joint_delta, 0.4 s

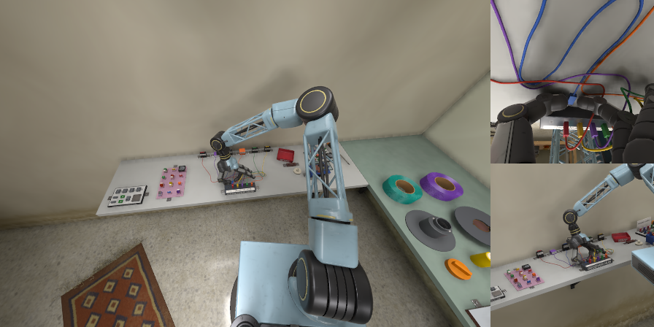R joints 5 64 56 102 127 -69 -37, 550 314 6, -26 -20 -95, 38 -92 9, 14, tips 0 -19 157, 30 125 157, 0 18 160, -30 124 157. Torso joints 525. Camera 17 208 832, 64 4 -77, 6 -100 0

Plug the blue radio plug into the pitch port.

R496505499486501494493501t500499500i500500500m500500500r500500500
